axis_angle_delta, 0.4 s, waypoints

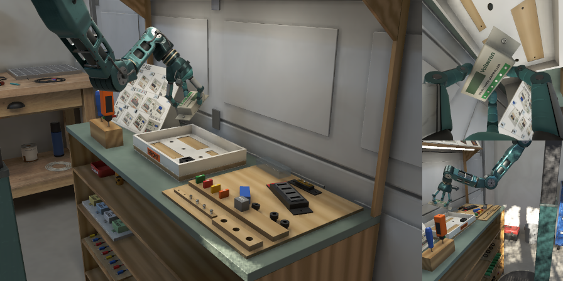R 585 227 1042, 34 13 -93, -46 89 -4, 64, tips 0 -49 152, 31 18 151, -31 18 151. Base. Camera -194 -1018 1389, 55 77 -32, 81 -58 -1

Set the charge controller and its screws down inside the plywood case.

position: 1.3 1.8 0.7; rotation: -0.36 0.29 0.89 29.3; gripper: 4.9; thumb: 0.0 2.2 -0.5; index: -0.4 -1.3 -0.2; middle: 0.2 -1.2 -0.2
base: 0.0 0.0 0.0
